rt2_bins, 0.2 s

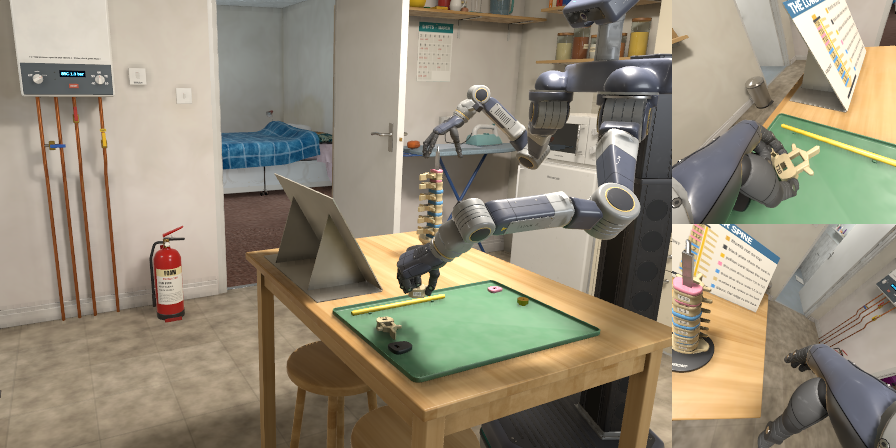R 352 -421 1039, 0 0 -100, 100 0 0, 96, tips 15 -12 123, 21 106 124, 4 106 125, -13 107 122, -28 104 102. L 583 353 835, -12 -35 -93, -95 31 1, 20, tips 15 -22 124, 15 -70 125, 6 -44 64, -10 -41 57, -22 -41 52. Base. Camera 822 1497 1275, -5 -97 -25, -100 5 1

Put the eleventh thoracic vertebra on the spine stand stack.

0 128 128 128 128 128 128 0 128 128 128 128 128 128 128 128 128 128 128 128 128 128 128 108 120 120 130 126 84 242 128 128 128 128 128 128 128 128 128 128 127 127 128 128 128 128 128 128
